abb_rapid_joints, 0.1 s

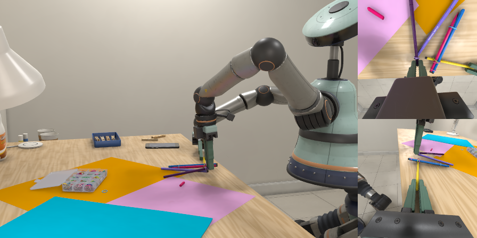R joints 92 -13 -134 39 -158 -69 72, 437 196 13, -45 80 -39, 87 49 -1, 8. L joints -17 131 3 117 128 -62 71, 341 341 32, -7 -7 -99, 74 -67 0, 6. Torso joints 127. Camera -229 1531 417, 49 -85 -17, -87 -50 0
T_ROB_R: MoveAbsJ [92.1,-12.9,-134.4,39.1,-158.1,-69.5,71.9], vmax, fine, tool0;
T_ROB_R: g_MoveTo 7.6;
T_ROB_L: MoveAbsJ [-16.8,131.1,3.4,117.3,127.6,-61.6,70.7], vmax, fine, tool0;
T_ROB_L: g_MoveTo 6.5;
Set_torso [126.9];

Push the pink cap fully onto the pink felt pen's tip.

T_ROB_R: MoveAbsJ [91.2,-12.7,-134.9,36.2,-158.5,-71.9,72.2], vmax, fine, tool0;
T_ROB_R: g_MoveTo 0.4;
T_ROB_L: MoveAbsJ [-17.2,132.7,2.8,118.2,127.1,-58.9,76.0], vmax, fine, tool0;
T_ROB_L: g_MoveTo 0.0;
